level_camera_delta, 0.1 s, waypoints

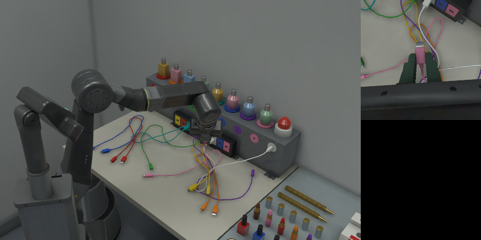R 112 909 1237, 4 89 45, 100 0 -9, 15. Base. Camera 1068, 1 55 83, 100 -2 0

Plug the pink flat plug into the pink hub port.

R523533531501555500485 B500500500
